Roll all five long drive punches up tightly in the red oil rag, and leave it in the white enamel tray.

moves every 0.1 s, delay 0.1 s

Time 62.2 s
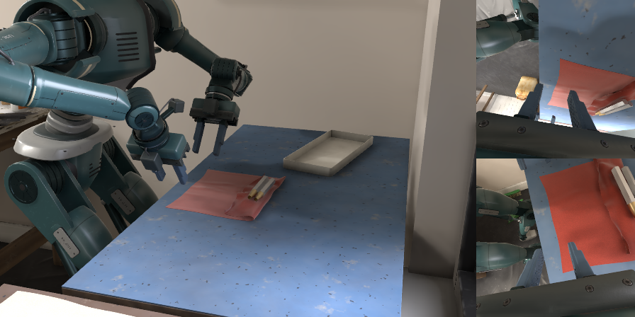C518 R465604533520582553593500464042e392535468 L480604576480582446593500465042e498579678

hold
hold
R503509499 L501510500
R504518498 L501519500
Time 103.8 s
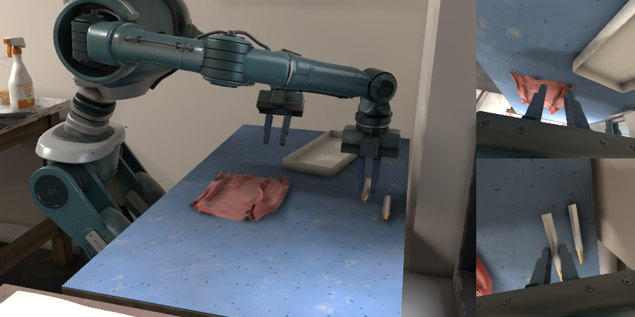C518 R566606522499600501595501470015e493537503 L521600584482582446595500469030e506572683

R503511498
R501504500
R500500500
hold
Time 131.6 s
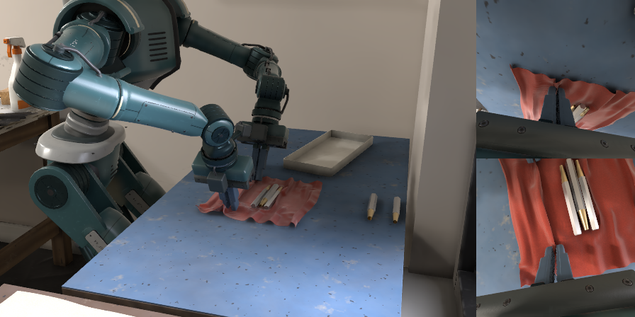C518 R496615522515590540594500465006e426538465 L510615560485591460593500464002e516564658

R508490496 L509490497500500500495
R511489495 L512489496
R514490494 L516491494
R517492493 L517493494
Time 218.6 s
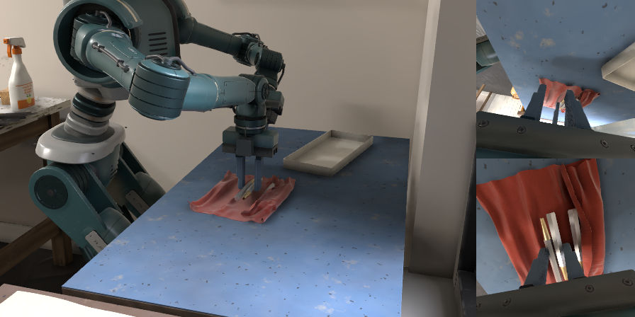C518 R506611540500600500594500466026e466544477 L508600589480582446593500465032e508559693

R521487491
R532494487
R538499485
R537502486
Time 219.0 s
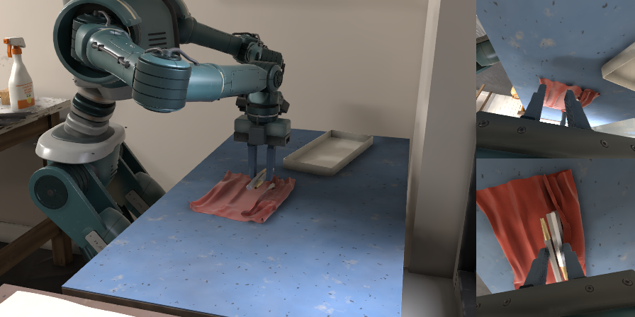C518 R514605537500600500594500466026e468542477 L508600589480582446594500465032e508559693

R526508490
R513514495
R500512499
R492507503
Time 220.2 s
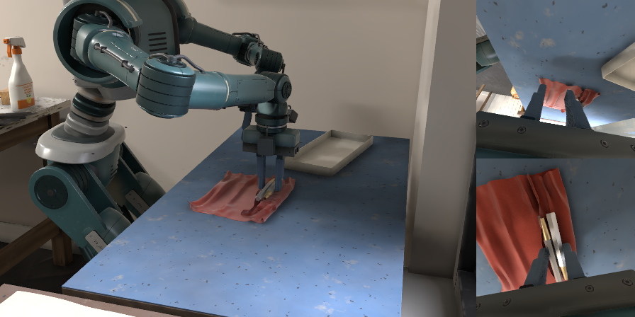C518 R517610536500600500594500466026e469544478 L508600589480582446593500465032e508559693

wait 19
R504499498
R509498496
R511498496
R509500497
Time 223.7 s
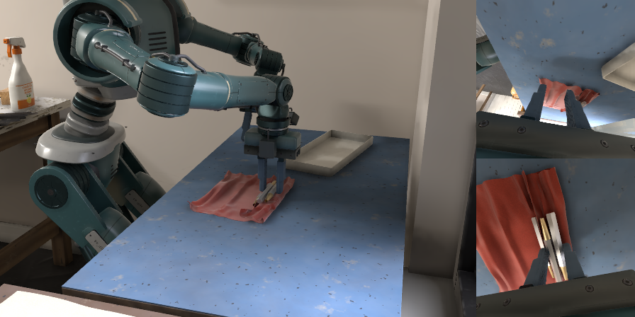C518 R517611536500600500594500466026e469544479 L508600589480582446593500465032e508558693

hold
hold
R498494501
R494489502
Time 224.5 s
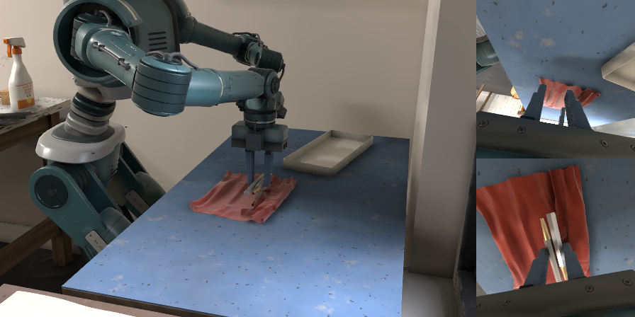C518 R509608539501600500594500467026e467543477 L508600589480582446593500465032e508558693

R487511505
R495515502
R502512499
R506506498
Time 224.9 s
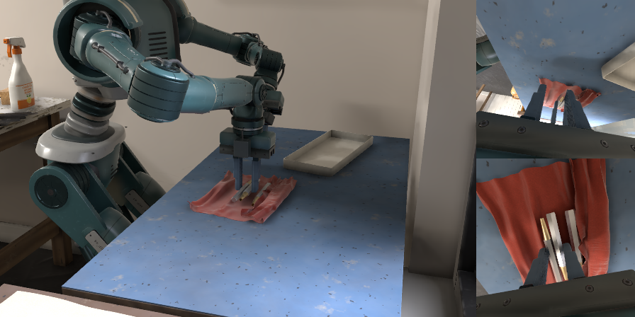C518 R504613541500600500594500466026e466546477 L508600589480582446593500465032e508558693

R507502497
R508500497
R508499497
R507499498
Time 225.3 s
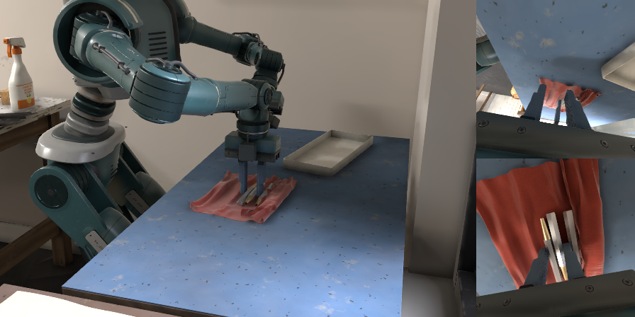C518 R508614540500600500594500466026e466546477 L508600589480582446593500465032e508558693

R504500498
hold
hold
hold
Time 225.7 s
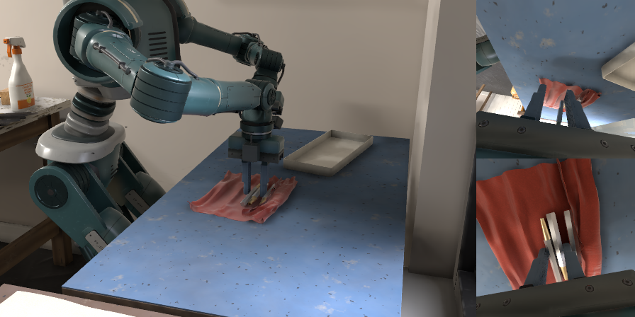C518 R509614539500600500594500466026e467546478 L508600589480582446593500465032e508558693

hold
hold
hold
hold
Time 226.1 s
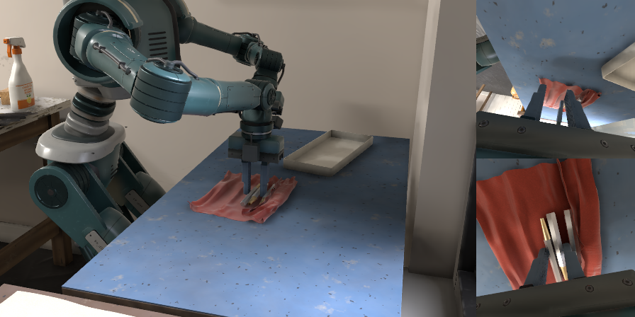C518 R509614539500600500594500466026e467546477 L508600589480582446593500465032e508558693

hold
hold
hold
hold
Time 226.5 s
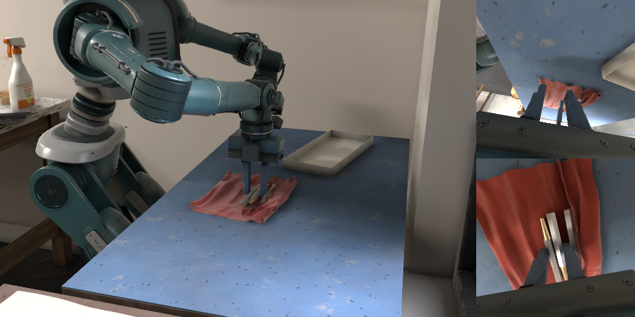C518 R509614539500600500594500466026e467546477 L508600589480582446593500465032e508558693

hold
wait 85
R499490501
R499480501
R504477499
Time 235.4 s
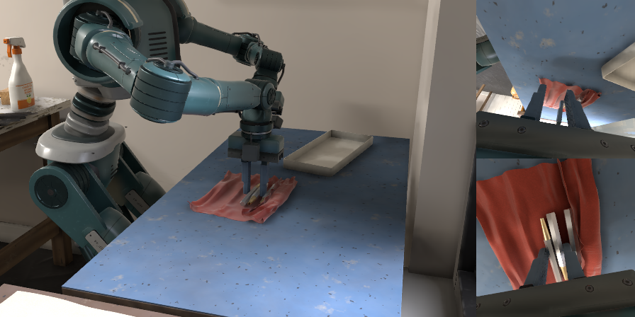C518 R509613539500600500594500466026e467546477 L508600589480582446593500465032e508558693

R512482495
R528490488e508493504
R543497483e514494508
R551500480
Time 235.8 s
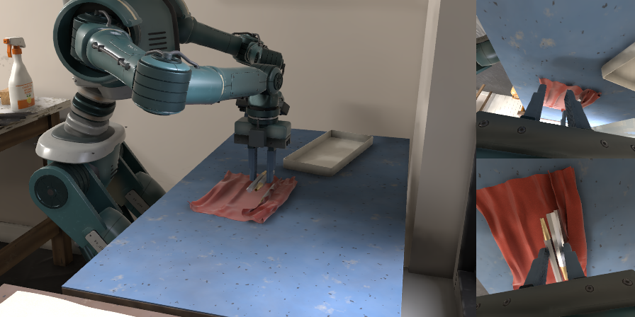C518 R514606537500600500594500466026e468542478 L508600589480582446594500465032e508558693

R549501481
R536505486
R523511491
R510517495
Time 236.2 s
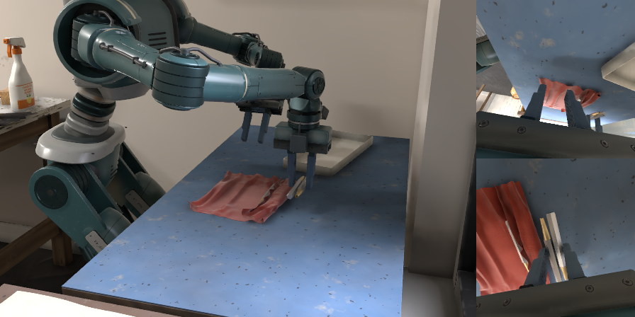C518 R533607530500600501594501466026e475542483 L508600589480582446594500465032e508558693

R503519498
R500516500
R500509500
R500503500
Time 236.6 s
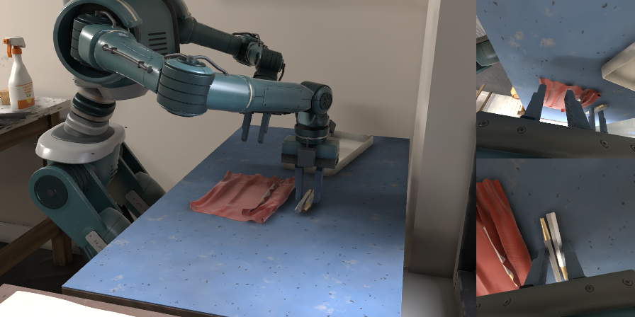C518 R536614529500600501594500466026e476546484 L508600589480582446593500465032e508558693

hold
hold
hold
hold
hold
L500500500
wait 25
R500501500500500500510
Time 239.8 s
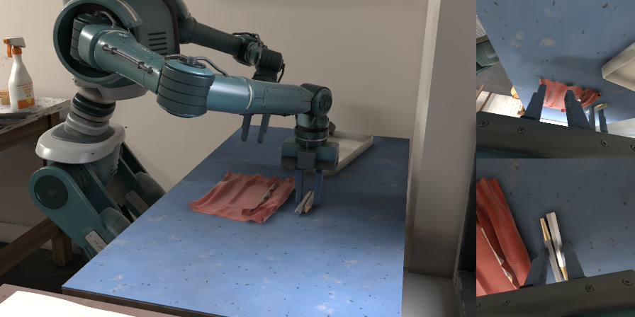C518 R536614529500600501594500466026e476546484 L508600589480582446593500465032e508559693

R500500500500500500504
R500497500
R500493500 L501500498500500500494
R500486500 L505501489
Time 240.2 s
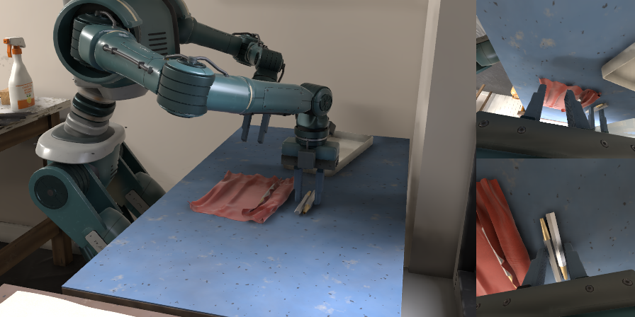C518 R536614529500600500594500467030e476546484 L508600589480582446594500465032e508559693

R498480499501500500496 L510503477
R491480496505500498500 L513504470
R482485493510501496500 L515504467
R470491488517501493500 L516504466500500500500
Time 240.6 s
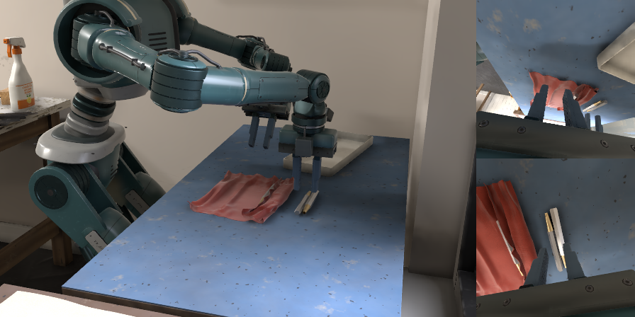C518 R534606528502600505594500466026e474543482 L512602579480582447593500464026e512560685

R461496484522501492500 L516504466
R456498481525501491500 L515504466
R457498483524500491500 L515504467e506500467
R463498485521500492500 L513504471e505498470
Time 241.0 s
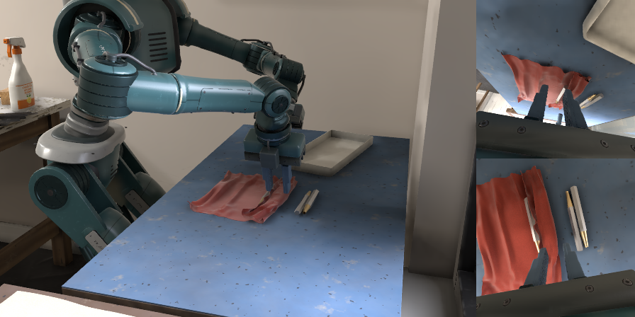C518 R518604521514592536594499465026e448542468 L519603564479582447593500464026e516562670

R471499488517501494500 L511503477e503498476
R483499492511501497500 L507502487
hold
hold
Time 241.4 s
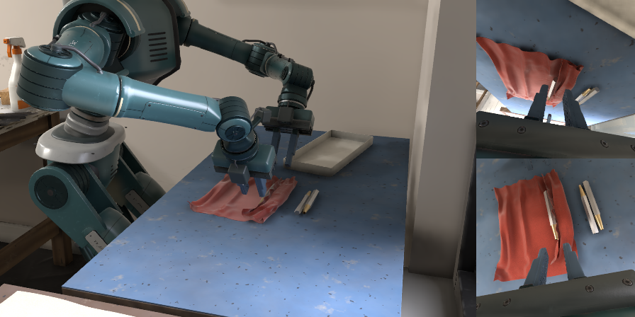C518 R507604516521582554593500464026e427538465 L523604556479582447593500464026e517561660

hold
R499508502492500503494 L499508498507500497494
R500515503485500506500 L498516496514500495500
R501517503487500505500 L498517496513500495500
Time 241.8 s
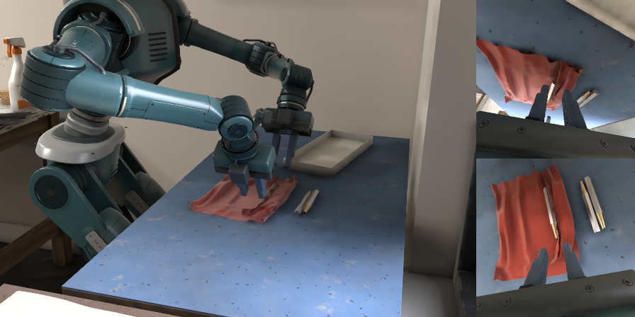C518 R507606517518586548593500464022e428539465 L523606556482586452593500464020e517560658

R500515501493500502500 L499515499507500497500
R499513500 L500513501
R500511500 L500512500501500500500
R500507500 L500507500
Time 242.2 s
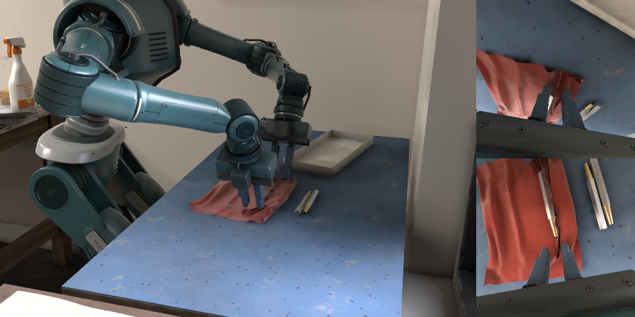C518 R508612517516590540593500464020e433541466 L523613556485591460593500464020e518559652

hold
R500500500 L500500500
R500500500500500501480 L500500500500500500490
L500500500500500500490
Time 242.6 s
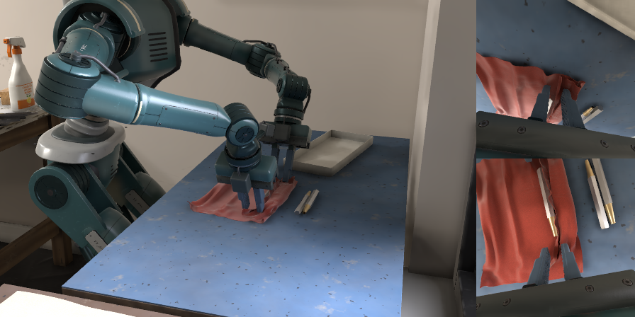C518 R508613517516590540593500464020e433541466 L523614556485591461593500464019e517560652

L500500500500500500493
L500500500500500500495
L500500500500500500495
R500500500
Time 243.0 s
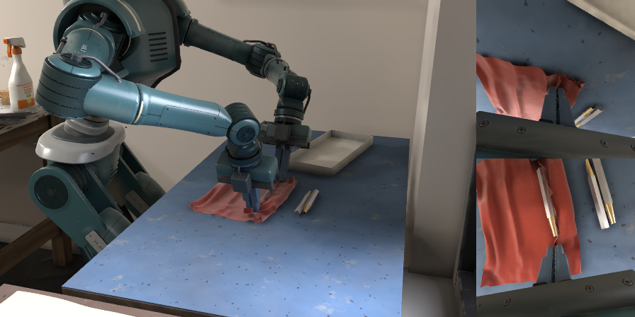C518 R508613517515591540593500464002e433542466 L523614556485591461593500464002e517560652

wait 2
R501496499 L501496500
R501492498 L502492500
R501490498 L502490501
R499492499 L499492502
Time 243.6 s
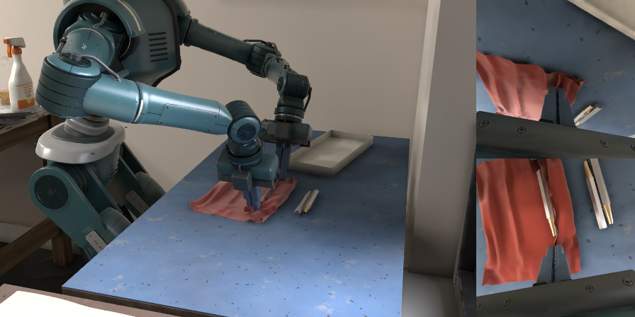C518 R508612517515591540593500464002e433541466 L523612556485591461593500464002e518559652

R495495501 L495495503
R492499503 L492499504
R490504504 L490504504
R490507504 L491507504
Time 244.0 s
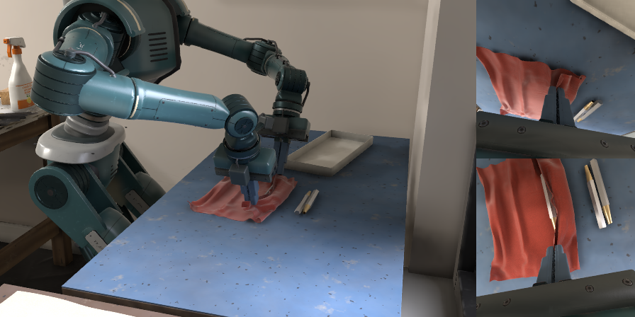C518 R506609517515591540593500464002e431540466 L521610557485591461593500464002e518559653

R491508503 L491508503
R492507503 L492507503
R493506502 L493506503
R495504502 L495505503
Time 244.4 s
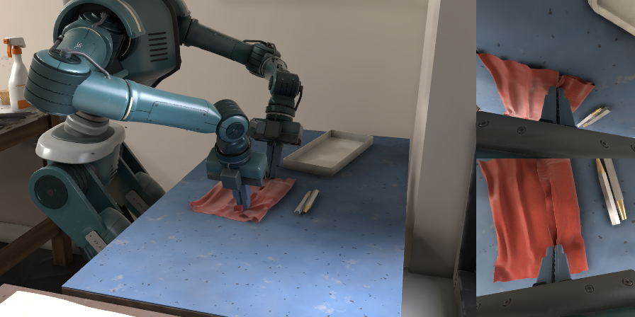C518 R502612519515591540593500464002e429540465 L517613558485591461593500464002e517561655

R497503501 L497503501
hold
R499501500
L500500500
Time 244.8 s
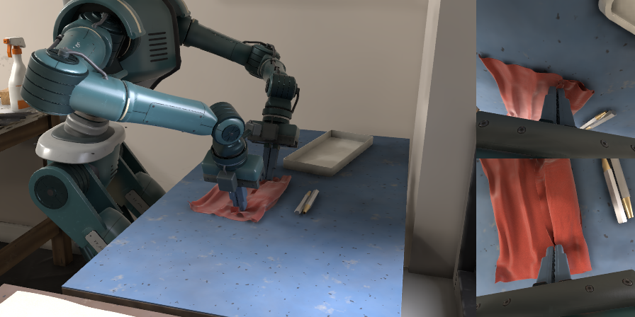C518 R501613519515590540593500464002e428540465 L516614559485591461593500464002e517561656

R500501500500500500510 L500500500500500500510
R500501500500500500508 L500500500500500500508
hold
hold
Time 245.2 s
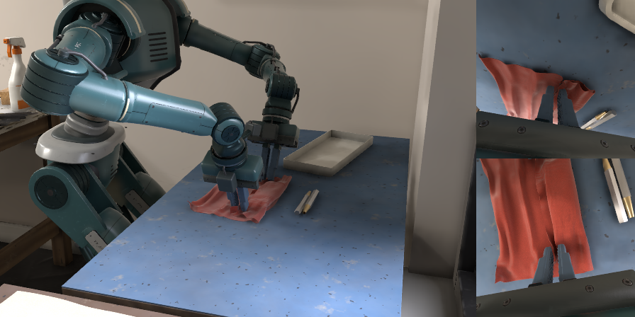C518 R501614519515590540593500464011e428540465 L516614559485591461593500464011e517561656

R500500500500500500504 L500500500500500500505
R498500501 L498500501
R496500502 L496500502
R495499502 L495499502
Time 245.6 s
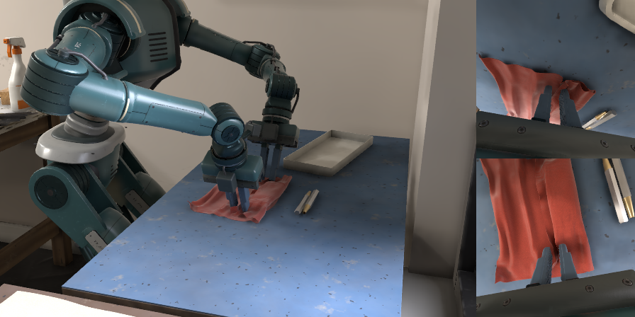C518 R501614519515590540593500464014e428540465 L516614559485591461593500464014e517561656

R496496502500500500516 L495497502e501497503
R498486503 L496487504e503491506
R503476505499500500522 L497478509499500501516e504488511
R516476509493499502500 L496476521497500501500
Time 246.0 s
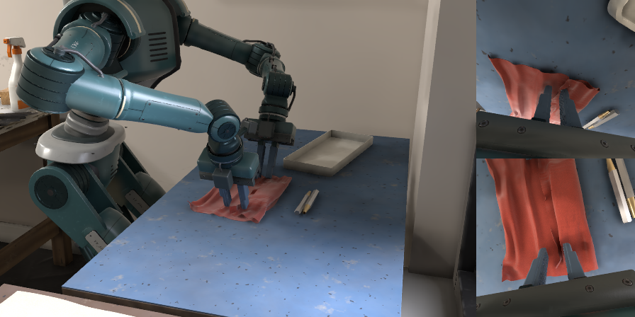C518 R499611520515591540593500464030e427539465 L514612560485591461593500464014e518560657

R532484514487499505500e551509504 L494481535495500502500
R549492519481499508500e580512513 L492485547492500503500
R557497520477499509500 L490487551491500504500
R556500517479499508500 L491490546492500503500
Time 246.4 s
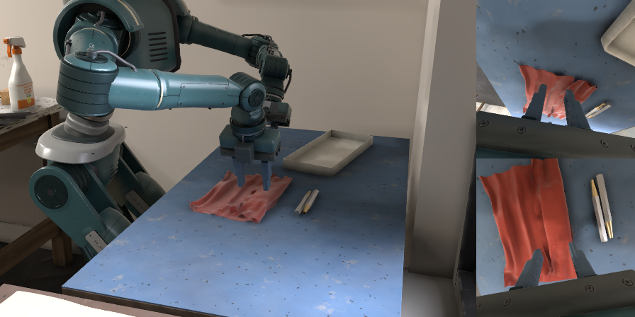C518 R511604526509597524594500465044e446542468 L511604573483587454594500465030e516557674

R549503509484499505500 L493493535494501502500
R539508499491500503500 L496496519
R531510493 L498499507499500501500
R518508493
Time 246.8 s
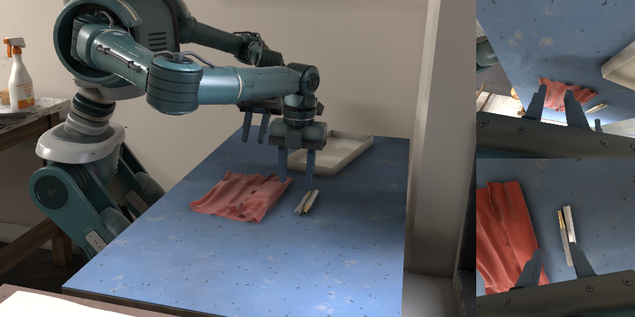C518 R531605530500600501594500466044e474544482 L508600588480582447593500464030e509558693

hold
hold
hold
R500509500
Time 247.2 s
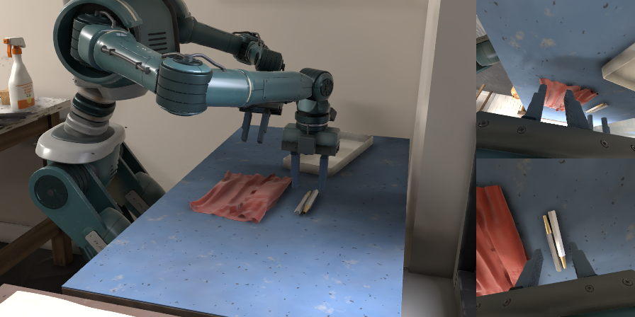C518 R536607529500600501594500466044e476545484 L508600589480582446593500464030e508558693

R500518500
R499520500
R499515500
R500508500
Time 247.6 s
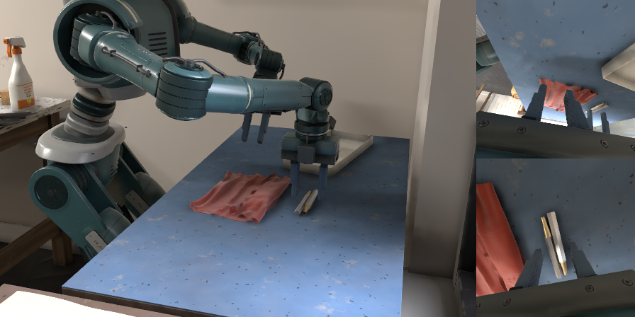C518 R536612529500600501594500466044e476547484 L508601589480582446593500464030e508558693

hold
hold
R500500500500499500486
hold
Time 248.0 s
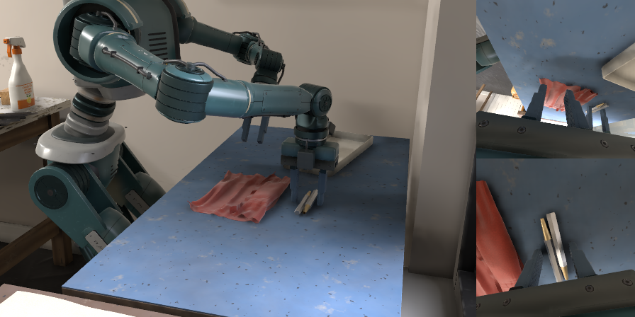C518 R536614529500600501594500466044e476548484 L508600589480582446593500464030e508558693

hold
hold
R500500500500500500470
hold
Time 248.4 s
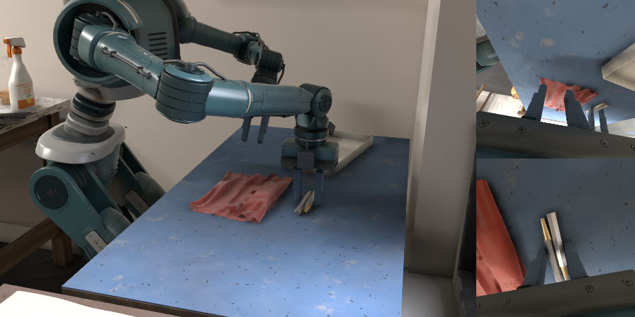C518 R536614529500600501594500467027e476548484 L508600589480582446593500464030e508558693

hold
hold
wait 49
R498490501
R495481502
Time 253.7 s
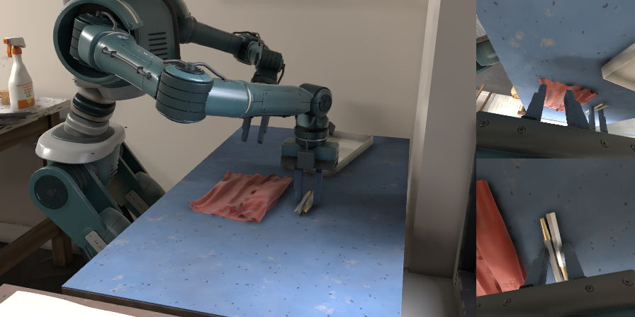C518 R536614529500600501594500467026e476548484 L508600589480582446593500464030e508558693

R488479505
R479486509
R469493513
R463496515e487496490
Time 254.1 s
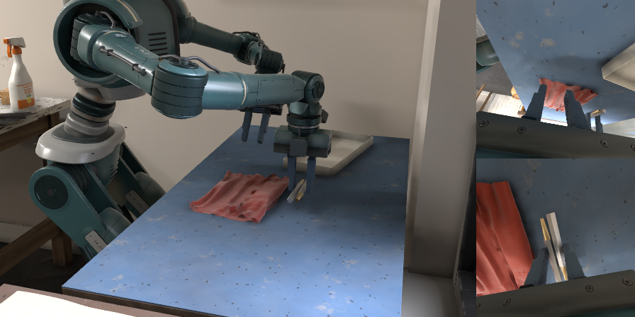C518 R531608531500600500594500467026e473545482 L508600589480582446593500464030e508558693

R464498514e488496491
R470498512
R482499507
hold
